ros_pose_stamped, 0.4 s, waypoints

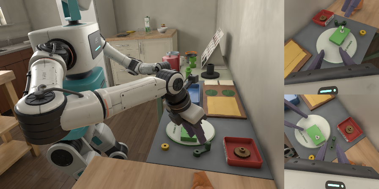R 503 -311 79, 36 23 -90, 52 -85 0, 37. L 508 -112 31, 30 -61 -74, -90 -44 0, 64. Base. Camera 354 -838 497, -4 91 -42, 99 0 -10
right_pose: {position: {x: 0.5025, y: -0.3113, z: 0.0786}, orientation: {x: -0.939, y: -0.265, z: -0.211, w: 0.061}}
right_gripper: {position: 0.0374}
left_pose: {position: {x: 0.5081, y: -0.1120, z: 0.0309}, orientation: {x: 0.791, y: -0.493, z: 0.309, w: 0.192}}
left_gripper: {position: 0.0643}
base: {forward: 0.0000, left: 0.0000, turn_left: 0.000}

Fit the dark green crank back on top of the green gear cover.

right_pose: {position: {x: 0.5021, y: -0.3174, z: 0.0216}, orientation: {x: -0.954, y: -0.207, z: -0.212, w: 0.045}}
left_pose: {position: {x: 0.5078, y: -0.1109, z: 0.0260}, orientation: {x: 0.792, y: -0.495, z: 0.305, w: 0.187}}
left_gripper: {position: 0.0644}
